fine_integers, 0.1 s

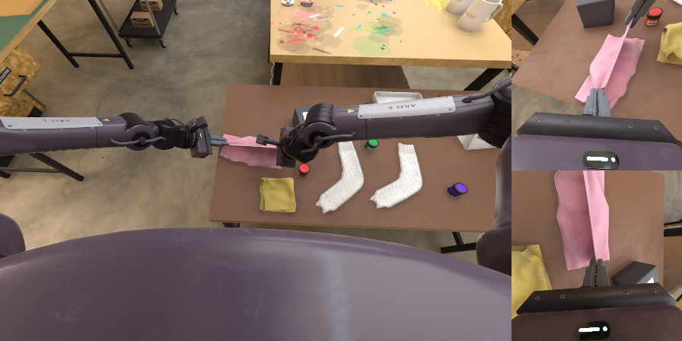R 501 -59 66, 50 15 -85, 86 -9 50, 2. L 522 137 61, 38 -62 -68, -92 -26 -28, 2. Base. Camera 119 4 657, 45 2 -89, 5 -100 0
50065,-5935,6577,20289,19347,7063,179,52229,13698,6129,20346,-17427,11063,218,0,0,0

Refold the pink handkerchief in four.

48758,-5847,5206,20281,19353,7059,46,51105,13888,4838,20424,-17389,11184,48,1,-3,0
